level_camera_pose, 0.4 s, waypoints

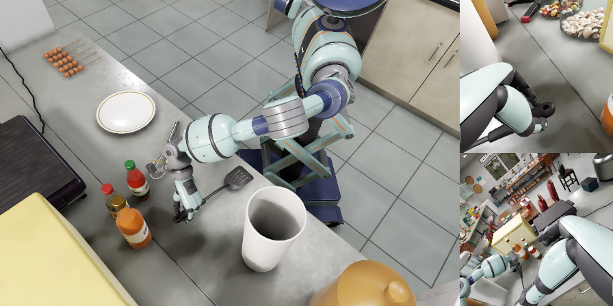R -10 419 1006, 30 41 -86, -95 13 -27, 96, tips 15 -12 123, 21 106 124, 4 106 125, -13 107 122. L -115 893 379, -27 95 -18, -68 -6 73, 10, tips 15 -29 124, 16 -64 125, 6 -44 64, -10 -42 57. Camera 1826, 3 82 57, 100 -4 0
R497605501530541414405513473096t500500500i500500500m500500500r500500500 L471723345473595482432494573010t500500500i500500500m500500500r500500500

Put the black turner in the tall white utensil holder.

R498605502530541414405513473096 L475692361466592481445497584000t501492498i500507498m500499501r500499500
